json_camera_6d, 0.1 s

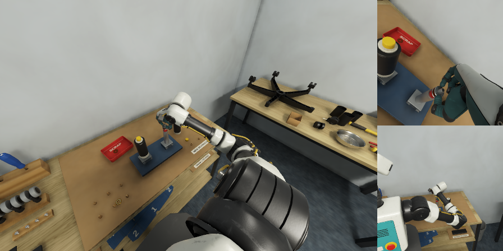R -129 7 728, -3 72 69, -78 -45 43, 11, tips 18 28 107, 18 64 108, 6 43 67, -10 40 60, -21 40 54. Base. Head -51 42. Camera 701, 3 -72 -70
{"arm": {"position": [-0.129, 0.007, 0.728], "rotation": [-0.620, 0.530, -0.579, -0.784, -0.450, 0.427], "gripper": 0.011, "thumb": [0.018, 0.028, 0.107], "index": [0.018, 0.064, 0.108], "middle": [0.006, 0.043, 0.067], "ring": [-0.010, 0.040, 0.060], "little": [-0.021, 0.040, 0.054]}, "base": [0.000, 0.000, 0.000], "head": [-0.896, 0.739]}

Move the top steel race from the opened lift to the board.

{"arm": {"position": [-0.129, -0.004, 0.718], "rotation": [-0.620, 0.531, -0.578, -0.784, -0.451, 0.427], "gripper": 0.000, "thumb": [0.018, 0.031, 0.105], "index": [0.019, 0.059, 0.105], "middle": [0.006, 0.043, 0.064], "ring": [-0.010, 0.040, 0.058], "little": [-0.021, 0.041, 0.052]}, "base": [0.000, 0.000, 0.000], "head": [-0.896, 0.739]}
